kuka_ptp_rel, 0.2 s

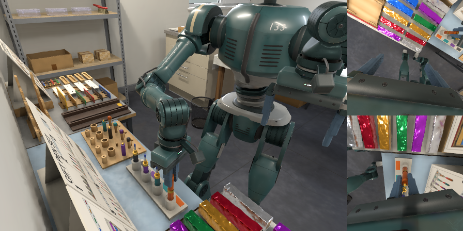R joints 55 9 -58 79 -130 105 143, 492 -30 903, 0 0 -100, 100 3 0, 15. L joints 107 54 -91 121 -74 96 -112, 371 200 1101, 0 0 -100, 0 -100 0, 110. Torso joints 438. Base. Camera 837 224 1355, -70 -51 -51, -60 80 2

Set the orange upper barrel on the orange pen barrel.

R: PTP_REL {A1 -0.69, A2 -0.44, A3 1.11, A4 0.01, A5 -1.02, A6 0.56, A7 7.04}
R: GRIP(30.0)
L: PTP_REL {A1 0.01, A2 0.04, A3 0.00, A4 0.05, A5 0.00, A6 -0.01, A7 0.01}
